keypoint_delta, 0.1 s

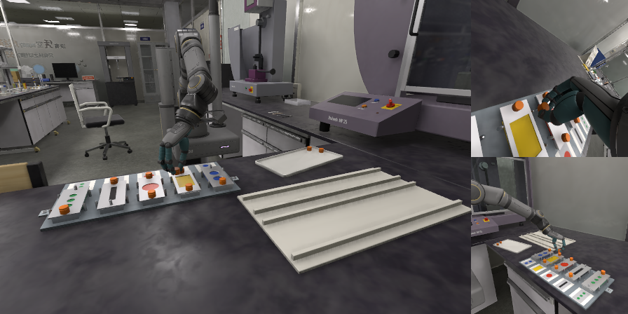R -152 236 560, -4 100 -5, -63 -7 -77, 10, tips 12 26 104, 18 50 106, 4 48 104. Base. Camera 1112, 0 35 94, 100 1 0

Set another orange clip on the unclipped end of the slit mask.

R437500461494500493505501511t502508498i499492498m500498499 B500500500
